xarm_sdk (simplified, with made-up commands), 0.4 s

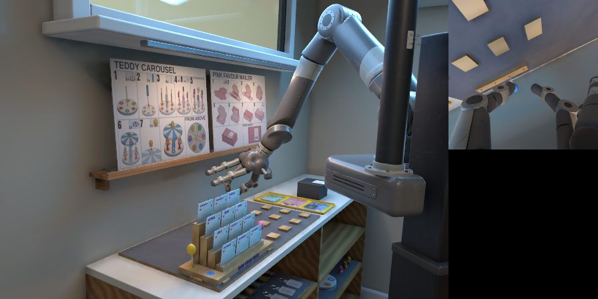R 637 235 129, 35 45 -82, -30 89 36, 32, tips 0 -29 176, 30 125 157, 0 26 178, -30 125 157. Base. Camera -671 697 478, 94 -30 -14, -30 -95 3
arm.set_servo_cartesian([637.0, 234.9, 128.9, 156.5, 26.6, -172.4])
arm.set_gripper_position(176)
arm.move_thumb(0.0, -28.7, 175.6)
arm.move_index(30.3, 124.7, 156.8)
arm.move_middle(0.0, 26.2, 177.9)
arm.move_ring(-30.3, 124.5, 157.2)
base.move(0.0, 0.0, 0.0)

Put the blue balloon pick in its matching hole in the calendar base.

arm.set_servo_cartesian([695.3, 223.8, 105.4, 144.7, 30.0, -171.2])
arm.move_thumb(0.0, -29.4, 175.6)
arm.move_index(30.3, 124.5, 157.1)
arm.move_middle(0.0, 26.1, 178.0)
arm.move_ring(-30.3, 124.1, 157.8)
